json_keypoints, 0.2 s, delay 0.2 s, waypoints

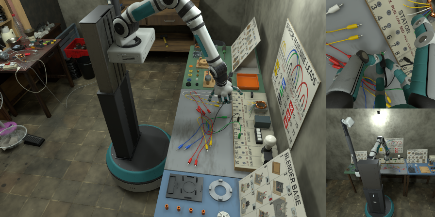R 637 -127 120, 24 20 -95, 17 -97 -16, 7, tips 0 -9 144, 89 -29 145, 9 12 146, -7 8 144, -89 -29 145. Base. Camera 557 -1238 1017, -19 73 -66, 98 20 -7
{"arm": {"points": [608.6, -150.9, 234.5, 634.9, -113.9, 122.6, 639.3, -139.8, 118.3], "thumb": [0.0, -9.1, 144.2], "index": [89.1, -28.8, 144.8], "middle": [8.8, 11.6, 146.0], "ring": [-7.2, 7.5, 143.8], "little": [-89.3, -29.1, 144.6]}, "base": [0.0, 0.0, 0.000]}

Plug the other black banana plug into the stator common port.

{"arm": {"points": [665.0, -145.5, 243.4, 681.2, -144.8, 124.0, 689.6, -162.7, 126.8], "thumb": [0.0, 11.4, 128.5], "index": [89.2, -28.9, 144.7], "middle": [-5.1, -7.3, 131.1], "ring": [4.6, -6.1, 132.0], "little": [-89.4, -29.1, 144.5]}, "base": [0.1, 0.1, 0.000]}
